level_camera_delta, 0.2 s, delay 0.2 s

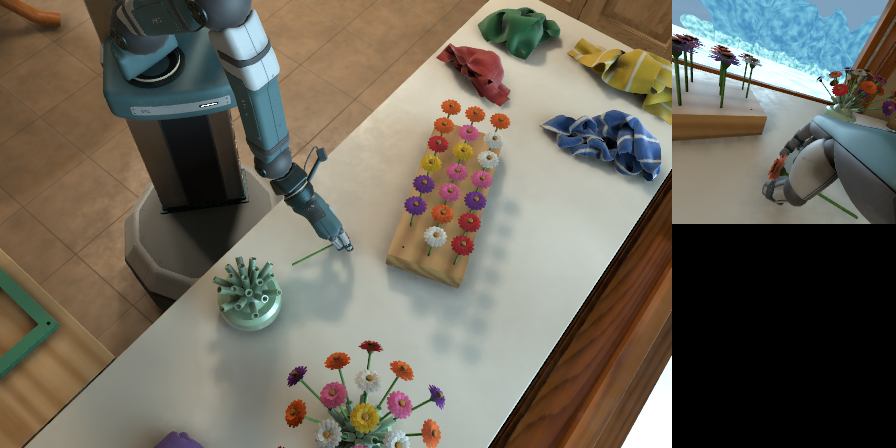R 48 1145 626, 43 90 5, 41 -15 -90, 25, tips 15 18 124, 15 73 125, 7 43 71. Base. Camera 1177, 2 87 50, 100 -3 0

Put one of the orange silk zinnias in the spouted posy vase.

R500459500500500500484t500506499i500495499m500500496
